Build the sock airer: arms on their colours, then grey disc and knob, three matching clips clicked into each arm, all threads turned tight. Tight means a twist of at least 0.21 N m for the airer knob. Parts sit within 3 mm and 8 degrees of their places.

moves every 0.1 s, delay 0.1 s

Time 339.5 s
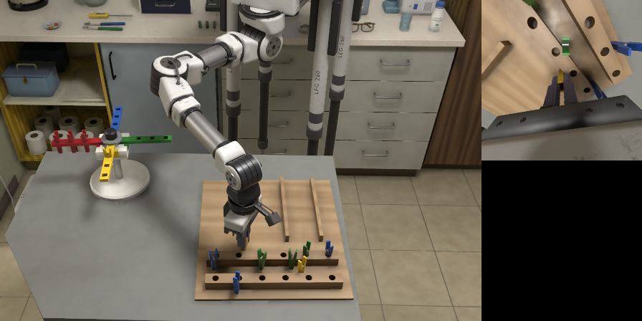C539 R505741463500600500456500410008e459670539

R500501500500500500497
R500501500500500500497
R500501500500500500497
R500501500500500500497
R500501500500500500497
R500496500500500500497
R500487500500500500497
R495475502500498500497
R487465506500496500497
R475463512500494500497
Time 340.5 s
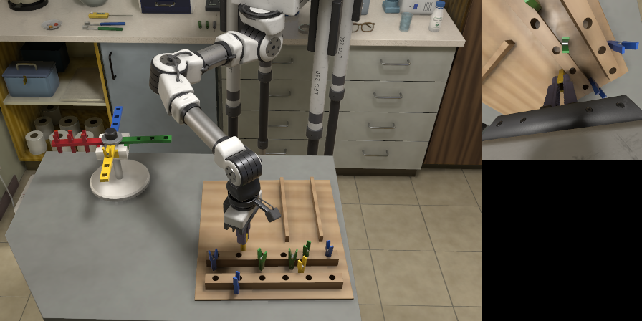C539 R505736464500600500457500410008e458668540

R464468517500493500497
R457474521500493500497
R454478523500493499497
R453480523501492500497
R453481523501492500497
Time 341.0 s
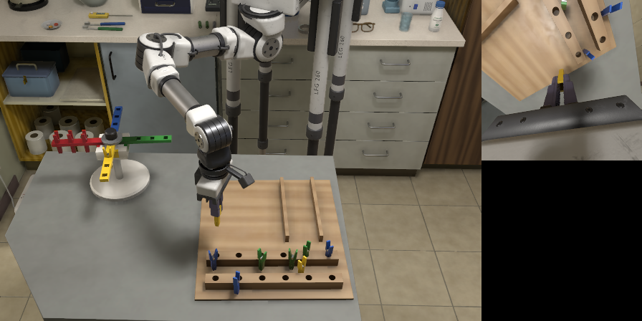C539 R487721472500600499468499405008e448660554

R454481523500493500497
R454480523500493500497
R454480523500493500497
R454481523500493500497
R453481523500493500497
